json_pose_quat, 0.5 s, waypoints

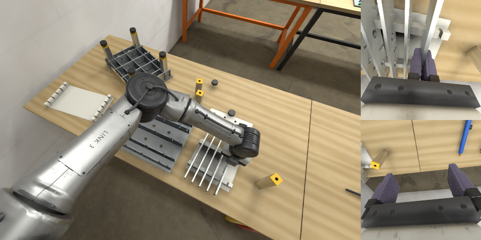R 480 -450 310, 0 0 -100, 0 -100 0, 94. L 465 -91 83, 1 0 -100, -12 -99 0, 5. Base. Head 23 60. Camera 221 26 704, 46 19 -87, 39 -92 0
{"right": {"position": [0.480, -0.450, 0.310], "rotation": [0.000, 1.000, 0.001, 0.000], "gripper": 0.094}, "left": {"position": [0.465, -0.091, 0.083], "rotation": [0.002, -0.998, 0.060, -0.003], "gripper": 0.005}, "base": [0.000, 0.000, 0.000], "head": [0.401, 1.051]}

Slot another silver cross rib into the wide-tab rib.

{"left": {"position": [0.473, 0.011, 0.116], "rotation": [0.001, -0.999, 0.054, -0.001], "gripper": 0.000}}
